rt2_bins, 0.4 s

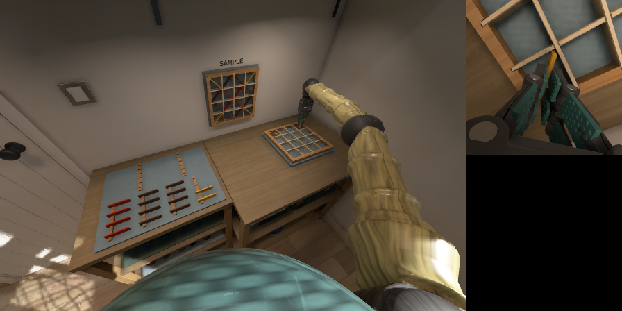R 987 -561 875, -3 -4 -100, 47 88 -5, 5. Base. Camera 132 -10 1452, 71 -8 -70, -11 -99 0

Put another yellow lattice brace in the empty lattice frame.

0 128 129 121 130 126 128 255 128 128 128
